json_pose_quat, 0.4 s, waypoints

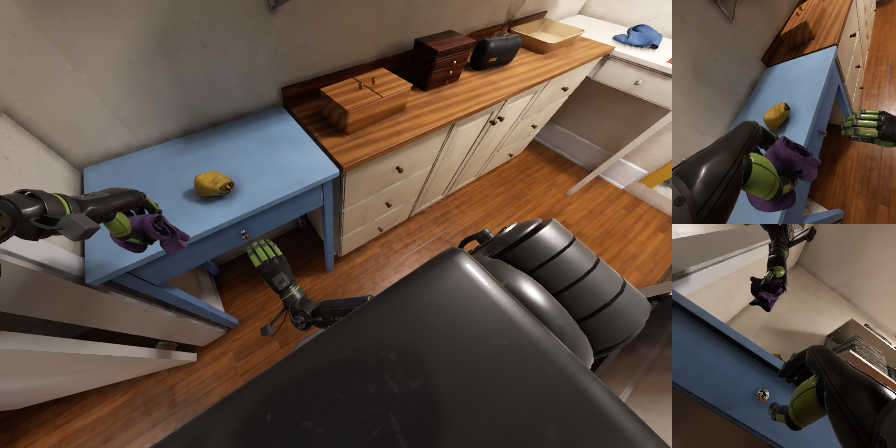R 441 11 49, 97 12 -21, 20 4 98, 38, tips 15 21 124, 21 74 126, 4 73 125, -12 74 121, -27 76 109. L 475 153 252, -1 1 -100, -75 66 1, 15, tips 15 -28 124, 21 -58 126, 4 -59 125, -13 -52 122, -28 -54 109. Base. Camera 80 -36 641, 46 -29 -84, -53 -85 0
{"right": {"position": [0.441, 0.011, 0.049], "rotation": [0.421, 0.509, 0.587, 0.469], "gripper": 0.038, "thumb": [0.015, 0.021, 0.124], "index": [0.021, 0.074, 0.126], "middle": [0.004, 0.073, 0.125], "ring": [-0.012, 0.074, 0.121], "little": [-0.027, 0.076, 0.109]}, "left": {"position": [0.475, 0.153, 0.252], "rotation": [0.001, 0.411, -0.911, -0.005], "gripper": 0.015, "thumb": [0.015, -0.028, 0.124], "index": [0.021, -0.058, 0.126], "middle": [0.004, -0.059, 0.125], "ring": [-0.013, -0.052, 0.122], "little": [-0.028, -0.054, 0.109]}, "base": [0.000, 0.000, 0.000]}

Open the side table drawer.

{"right": {"position": [0.507, 0.021, 0.033], "rotation": [0.431, 0.512, 0.573, 0.473]}, "left": {"position": [0.477, 0.152, 0.250], "rotation": [0.000, 0.410, -0.912, -0.003], "gripper": 0.012, "thumb": [0.015, -0.030, 0.124], "index": [0.021, -0.056, 0.125], "middle": [0.004, -0.058, 0.125], "ring": [-0.012, -0.052, 0.122], "little": [-0.028, -0.053, 0.109]}}
